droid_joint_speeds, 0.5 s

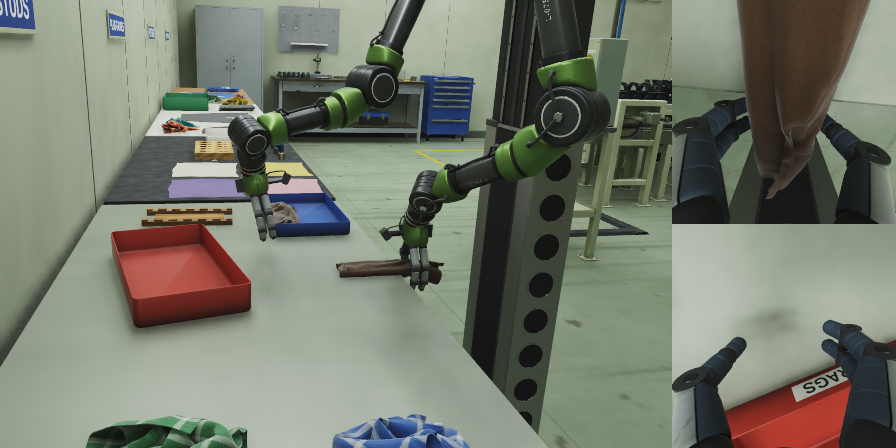R joints -20 19 59 -24 -96 -73, 499 -80 894, -18 20 -96, 0 98 20, 84, tips 0 -52 145, 12 50 147, -12 50 147. L joints -56 -26 88 39 -34 119, 165 27 802, 0 1 -100, -1 -100 -1, 67, tips 0 43 145, 12 -41 146, -12 -41 146. Torso joints 830. Base. Camera 637 1257 1316, -22 -93 -29, -98 21 4

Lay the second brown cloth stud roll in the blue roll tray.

[0.00, 0.00, 0.00, 0.00, 0.00, 0.00, 0.33, 0.000, 0.000, 0.000, 0.000, 0.000, 0.000, 0.000, 0.000, 0.000, 0.00, 0.00, 0.00, 0.00, 0.00, 0.00, 0.82, 0.000, -0.040, 0.000, 0.000, 0.039, 0.000, 0.000, 0.038, 0.000, 0.000, 0.000, 0.000, 0.000]
